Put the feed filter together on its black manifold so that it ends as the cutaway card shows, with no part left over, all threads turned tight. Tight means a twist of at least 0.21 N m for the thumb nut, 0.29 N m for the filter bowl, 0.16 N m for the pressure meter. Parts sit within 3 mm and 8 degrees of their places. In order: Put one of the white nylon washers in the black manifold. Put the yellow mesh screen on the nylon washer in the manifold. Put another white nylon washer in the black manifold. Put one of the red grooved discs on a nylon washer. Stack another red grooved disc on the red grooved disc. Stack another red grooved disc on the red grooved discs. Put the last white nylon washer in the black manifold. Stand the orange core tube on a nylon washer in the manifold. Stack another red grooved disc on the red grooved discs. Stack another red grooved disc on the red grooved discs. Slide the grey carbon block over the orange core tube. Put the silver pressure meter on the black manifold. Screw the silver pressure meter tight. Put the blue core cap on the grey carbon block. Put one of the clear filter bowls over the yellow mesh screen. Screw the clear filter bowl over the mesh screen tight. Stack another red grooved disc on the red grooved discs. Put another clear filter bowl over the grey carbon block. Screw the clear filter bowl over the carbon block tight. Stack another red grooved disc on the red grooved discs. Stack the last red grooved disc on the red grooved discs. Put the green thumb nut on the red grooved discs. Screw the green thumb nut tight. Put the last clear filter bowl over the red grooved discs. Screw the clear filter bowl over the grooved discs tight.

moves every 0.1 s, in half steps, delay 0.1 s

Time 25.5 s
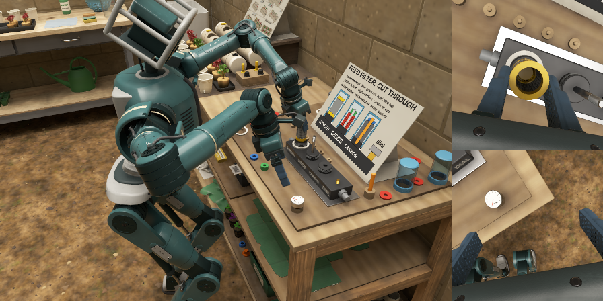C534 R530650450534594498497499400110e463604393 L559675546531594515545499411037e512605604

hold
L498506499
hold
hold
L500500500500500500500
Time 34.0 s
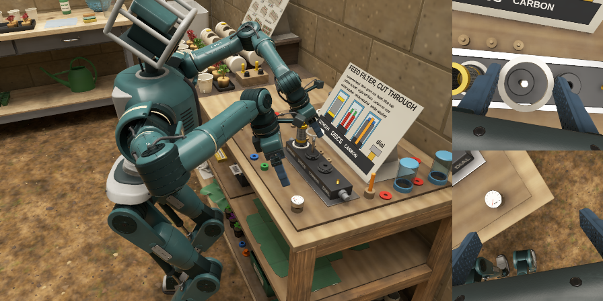C534 R530650450534594498497499400110e463604393 L568667526549587510520500402060e516603589

L499520502
L500522500
L500532500
L498542499
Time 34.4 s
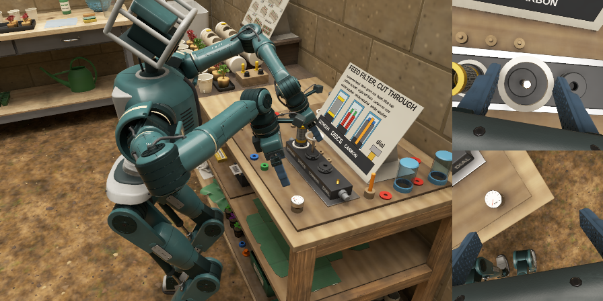C534 R530650450534594498497499400110e463604393 L568672527548587510520500402060e516605589

L498550499
L500550500
L500546500
L500540500
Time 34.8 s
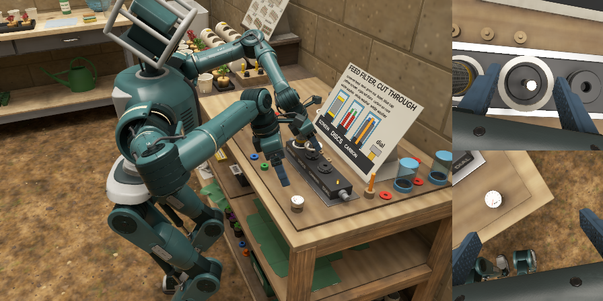C534 R530650450534594498497499400110e463604393 L568682527548587510521500402060e518610588

L498532499
L500524500e503506492
L500518500
L500518500
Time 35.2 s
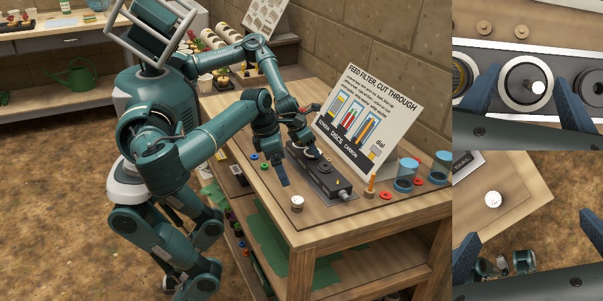C534 R530650450534594498497499400110e463604393 L568688526549587510520500402060e519613587

L500520500
L500520500
hold
hold
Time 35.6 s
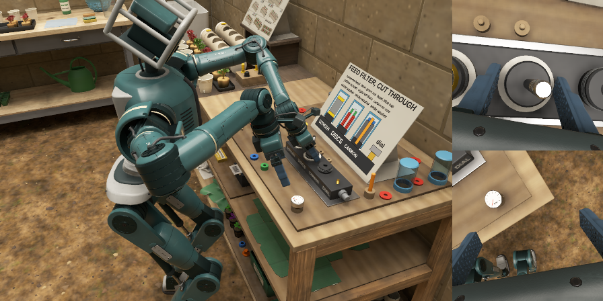C534 R530650450534594498497499400110e463604393 L568691526549587510520500402060e519614587

L500502500
hold
L500502500500500500513
hold
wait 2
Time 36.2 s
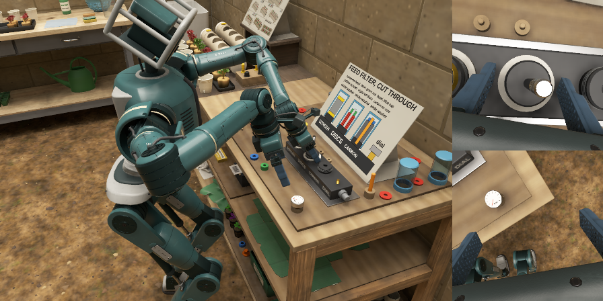C534 R530650450534594498497499400110e463604393 L568691526549587510520500402073e519615587

hold
hold
L502474501
L502444501
L498408503
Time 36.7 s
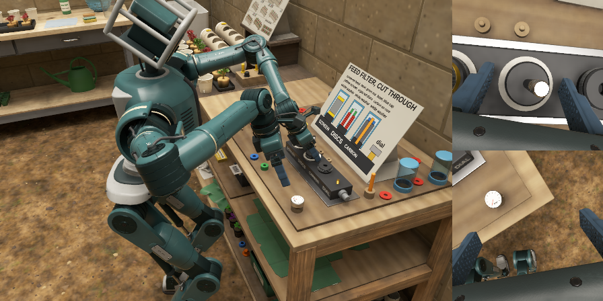C534 R530650450534594498497499400110e463604393 L568686527549587510520500402073e519612588

L494392510499498502500
L481390533498488503500
L464402560494474506500e465442554
L446432587491460506500
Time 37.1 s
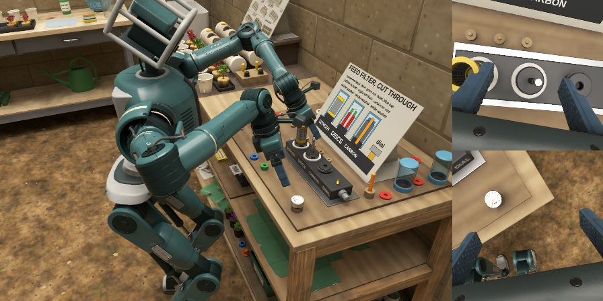C534 R530650450534594498497499400110e463604393 L562662535545588513532497405073e513600596

L435458605489450510500
L428484615488446511500
L428498615490444512500
L426514614490444512500e447508590
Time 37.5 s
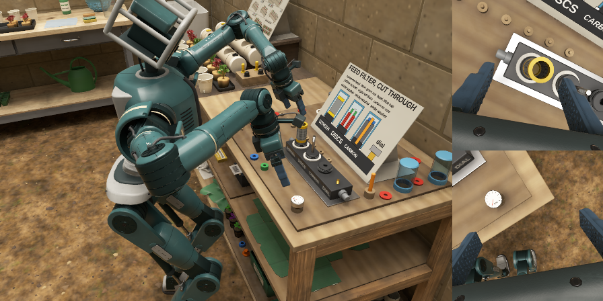C534 R530650450534594498497499400110e463604393 L550659556534592519561494421073e504598614

L427526613490444512500e440514590
L429540611488444511500
L429550607488444511500
L431560603490444512500
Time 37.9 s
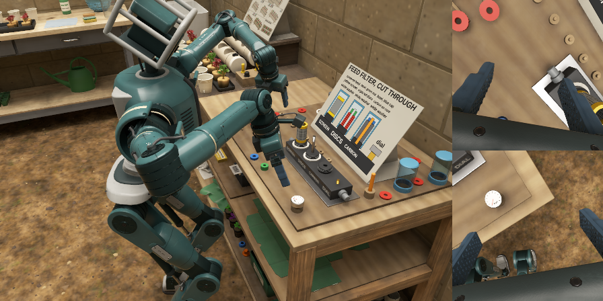C534 R530650450534594498497499400110e463605393 L535666579519596521588494452073e490603633

L434566598490446512500
L438570589491446511500
L446570577492452509500
L464562553494470506500
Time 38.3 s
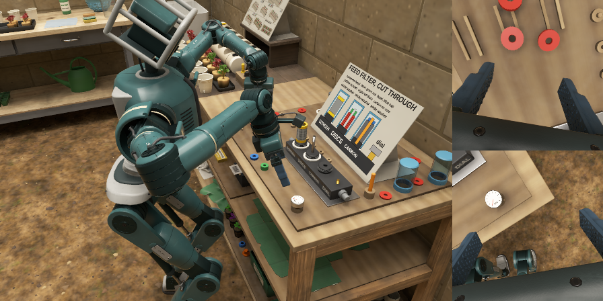C534 R530650450534594498497499400110e463604393 L522680598504598518599499488073e475616647

L479552529498488503500
L492530512
hold
hold
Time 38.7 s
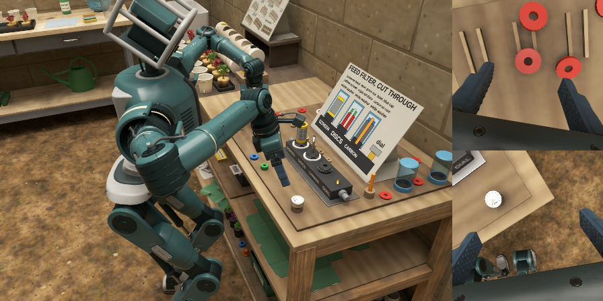C534 R530650450534594498497499400110e463604393 L520687602501599517600500494073e472620649

hold
L501516503500500500480
L503534507
L502544508
L502542508e501520503
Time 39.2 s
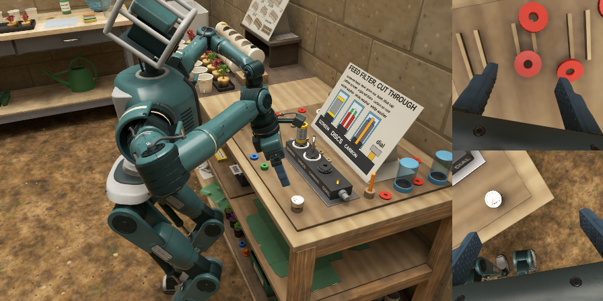C534 R530650450534594498497499400110e463604393 L520692603501599517600500494056e472622649

L500536507
L501530506
L501526503
L500524504
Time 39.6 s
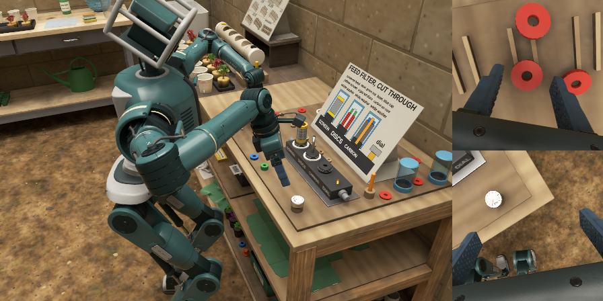C534 R530650450534594498497499400110e463604393 L520699604501599517600500494053e473625649

L501516503
hold
hold
hold
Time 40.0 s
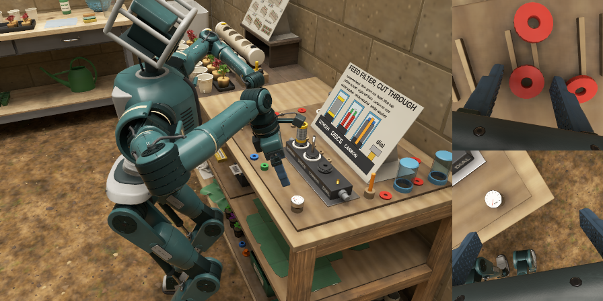C534 R530650450534594498497499400110e463604393 L520702604501599517600500494053e473625649

L500498500500502500476
hold
hold
hold
hold
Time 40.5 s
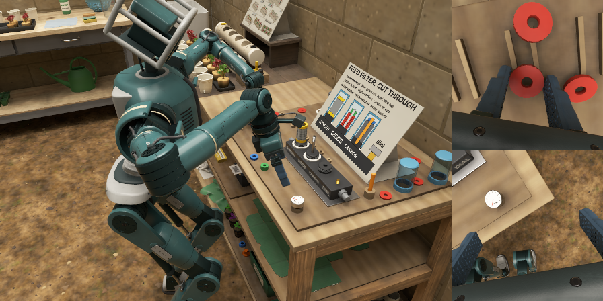C534 R530650450534594498497499400110e463604393 L520701604501599517600500493037e473625649

hold
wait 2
L505480492
L514456478
L529438452500512500500
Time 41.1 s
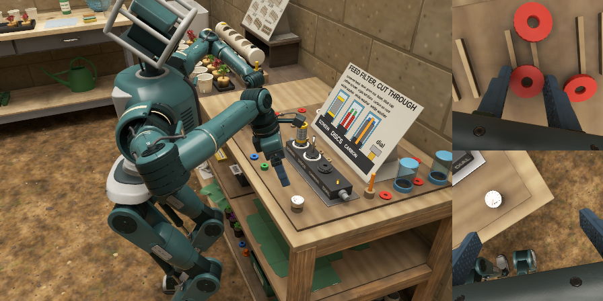C534 R530650450534594498497499400110e463604393 L521699603501599517600500493037e474624649

L543430430500526500500
L551424417500532500500e576450449
L556422413500530500500
L556426410500530500500
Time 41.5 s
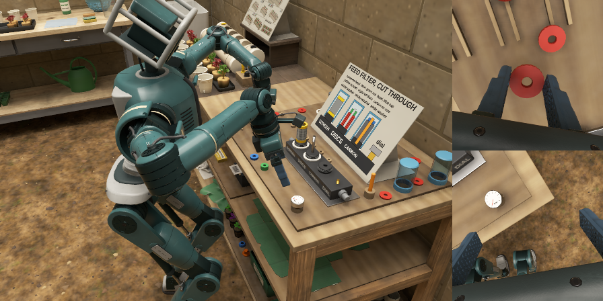C534 R530650450534594498497499400110e463604393 L530684588504598517597500476037e489614639

L558430406500530500500
L560436403500530500500
L561442401500530500500
L563452398498530499500
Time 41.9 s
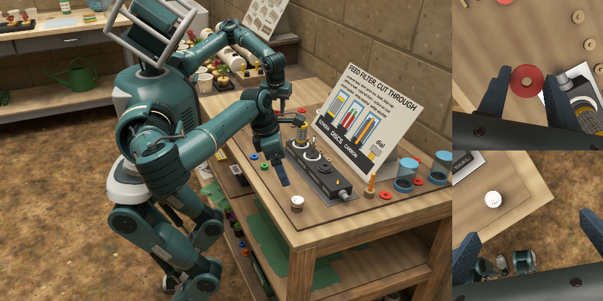C534 R530650450534594498497499400110e463604393 L544668566508598516588501453037e503607622

L565462395498528499500e552476400
L567474389499528497500
L569482390499530497500
L565494395500532500500
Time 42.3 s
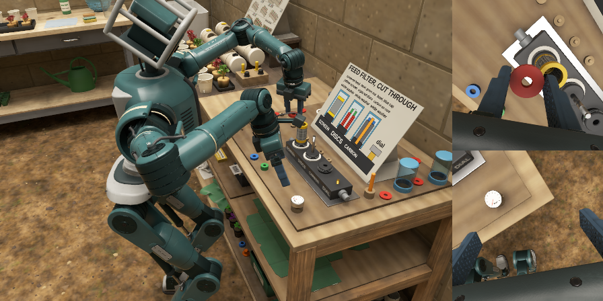C534 R530650450534594498497499400110e463604393 L556662545511598514578500437037e513604600

L559506405500530500500
L543522430499518497500
L527532458
L514524485
